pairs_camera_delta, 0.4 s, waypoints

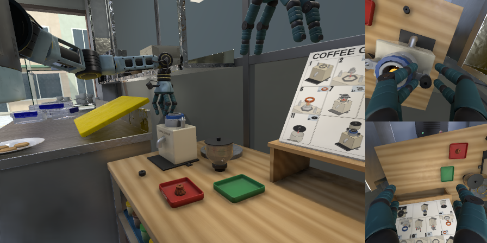R 171 -147 380, 6 98 18, -36 -15 92, 112, tips 19 -66 131, 19 66 131, -19 66 131, -19 -66 131. L -82 -43 915, 0 99 12, -72 -8 69, 31, tips 19 24 131, 19 -24 131, -19 -23 131, -19 24 131. Base. Camera 324, -6 -98 -18

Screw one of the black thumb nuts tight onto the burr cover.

R: position x=+0 y=+0 z=+0 rotation rx=+0.1 ry=+0.0 rz=+0.0 | L: position x=-1 y=+0 z=+1 rotation rx=+0.5 ry=+7.0 rz=+1.2 grip=-13 thumb thumb_x=+0 thumb_y=-7 thumb_z=-1 index index_x=+0 index_y=+8 index_z=-1 middle middle_x=+0 middle_y=+7 middle_z=+0 ring ring_x=+0 ring_y=-8 ring_z=-1 | base forward=+0 left=+0 turn_left=+0.0
